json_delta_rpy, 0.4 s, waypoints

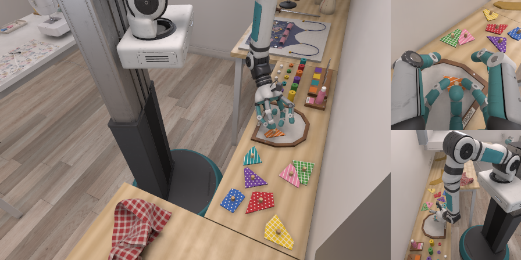R 484 -111 56, 28 -72 -63, -74 25 -62, 51, tips 0 -59 146, 57 -18 147, 12 16 147, 13 -17 93, -20 -6 147. Base. Camera 298 -751 714, -12 67 -73, 99 10 -8

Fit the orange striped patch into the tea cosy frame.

{"arm": {"position": {"x": -0.6, "y": -1.9, "z": -25.3}, "index": {"index_x": -0.7, "index_y": -0.5, "index_z": 0.2}, "middle": {"middle_x": 0.4, "middle_y": -0.3, "middle_z": 0.1}, "ring": {"ring_x": 0.0, "ring_y": 0.1, "ring_z": -0.1}, "little": {"little_x": 0.0, "little_y": 0.0, "little_z": 0.1}}, "base": {"forward": -0.2, "left": -0.1, "turn_left": 0.0}}
